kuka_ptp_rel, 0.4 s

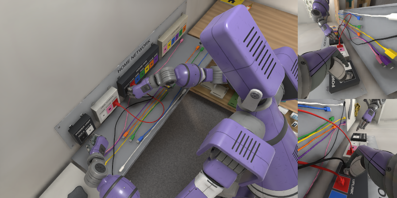R joints 69 20 -49 102 27 -52 -47, 610 32 121, 81 -5 -58, 6 100 0, 0, tips 15 40 123, 16 60 125, 6 45 63, -10 43 56. L joints 41 54 -3 91 101 -53 -121, 581 354 119, 85 0 -53, 0 100 0, 11, tips 15 -28 124, 15 -66 126, 7 -44 75, -10 -40 66. Torso joints 409. Base. Camera 100 543 1077, 35 -45 -82, -82 -58 -3

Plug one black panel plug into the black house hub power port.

R: PTP_REL {A1 -0.51, A2 0.18, A3 0.01, A4 1.43, A5 -0.71, A6 -0.80, A7 0.67}
R: SET_thumb({thumb_x -1.4, thumb_y -13.0, thumb_z 4.7})
R: SET_index({index_x -1.9, index_y 14.3, index_z 4.8})
L: PTP_REL {A1 -0.18, A2 0.07, A3 0.14, A4 0.14, A5 0.06, A6 0.04, A7 0.01}
L: GRIP(11.4)
